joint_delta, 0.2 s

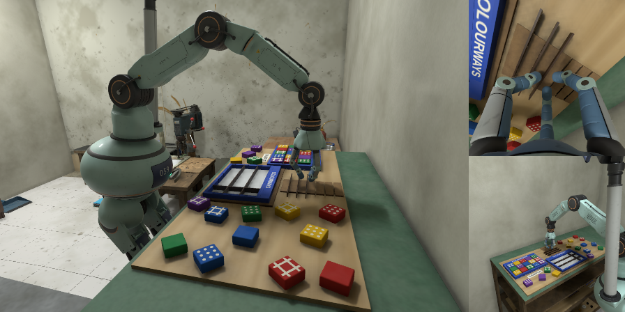R joints 3 51 72 1 51 -3, 601 -37 54, -1 0 -100, 100 -1 -1, 22, tips 0 -19 147, 16 9 147, -16 10 146. Torso joints 284. Base. Camera 597 -852 366, -27 92 -29, 96 26 -5

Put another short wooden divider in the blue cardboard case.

R501500503501493498499t500500500i500500500m500500500 B500500500
